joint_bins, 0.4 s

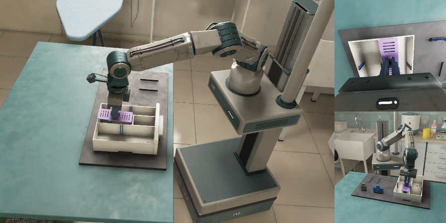R joints -40 53 -48 68 33 72 14, 677 153 98, 4 -9 -99, -31 -95 7, 7. Torso joints 475. Camera 842 1052 943, -28 -69 -67, -95 30 9

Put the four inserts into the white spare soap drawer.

126 128 129 133 129 122 128 0 128
